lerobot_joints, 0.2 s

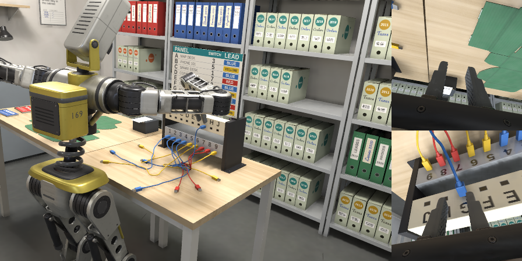R joints 88 50 -83 107 64 -87 72, 523 -232 232, 44 -12 -89, 27 96 0, 29. L joints 72 100 -80 129 76 -54 24, 379 379 185, 49 -9 -87, 18 98 0, 29. Torso joints 441. Base. Camera -805 -940 647, 84 46 -30, 50 -86 7
{"right_j1.pos": 88.0, "right_j2.pos": 49.7, "right_j3.pos": -83.1, "right_j4.pos": 106.6, "right_j5.pos": 64.4, "right_j6.pos": -86.7, "right_j7.pos": 71.6, "right_grip.pos": 26, "left_j1.pos": 71.8, "left_j2.pos": 100.4, "left_j3.pos": -80.3, "left_j4.pos": 129.1, "left_j5.pos": 75.7, "left_j6.pos": -53.5, "left_j7.pos": 23.5, "left_grip.pos": 26, "t1.pos": 441.2, "forward.pos": 0.0, "left.pos": 0.0, "turn_left.pos": 0.0}

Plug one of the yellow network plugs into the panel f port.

{"right_j1.pos": 88.4, "right_j2.pos": 49.6, "right_j3.pos": -85.5, "right_j4.pos": 107.8, "right_j5.pos": 63.3, "right_j6.pos": -93.4, "right_j7.pos": 89.7, "right_grip.pos": 26, "left_j1.pos": 71.7, "left_j2.pos": 100.3, "left_j3.pos": -80.3, "left_j4.pos": 129.1, "left_j5.pos": 75.6, "left_j6.pos": -53.5, "left_j7.pos": 23.6, "left_grip.pos": 26, "t1.pos": 441.8, "forward.pos": 0.3, "left.pos": 0.0, "turn_left.pos": 0.0}
